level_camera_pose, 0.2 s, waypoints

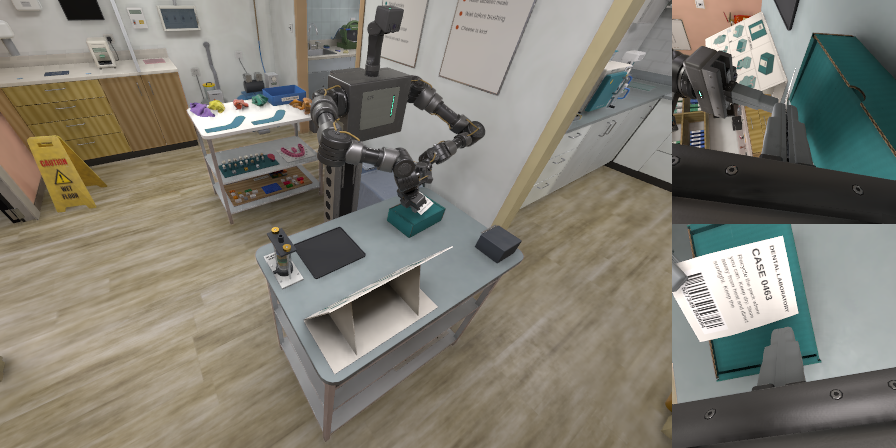R 360 713 921, 41 87 29, 58 0 -82, 0. L 376 696 1036, -44 34 -83, 30 93 22, 0. Base. Camera 1659, 3 66 75, 100 -4 0
R590678480541587529558500418000 L594674509456534417530593522000 B500500500

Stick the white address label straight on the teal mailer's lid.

L594678509456534417530593522000
